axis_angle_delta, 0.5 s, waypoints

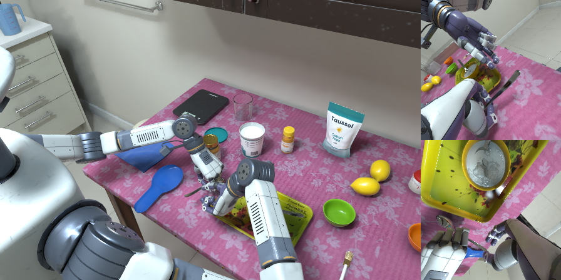R 427 -119 100, 1 95 -32, -35 -30 -89, 19, tips 15 30 124, 24 64 125, 6 64 125, -10 40 66, -21 39 60. L 493 -68 24, -5 1 -100, 14 99 0, 0, tips 18 -40 106, 19 -50 107, 7 -45 63, -10 -43 56, -22 -42 51. Base. Camera -6 -521 837, 57 48 -67, 60 -80 -7

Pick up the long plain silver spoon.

right position: -0.1 4.6 -3.3; rotation: -0.80 -0.19 0.57 2.6; gripper: 1.9; thumb: 0.0 0.0 0.0; index: 0.0 0.0 -0.1; middle: 0.0 0.0 0.0; ring: 0.0 0.0 0.0; little: 0.0 0.0 0.0
left position: 0.0 0.0 0.0; thumb: 0.1 -0.6 -0.3; index: 0.1 0.5 -0.2; middle: 0.0 0.0 0.0; ring: 0.0 0.0 0.0; little: 0.1 0.1 0.1
base: 0.0 0.0 0.0
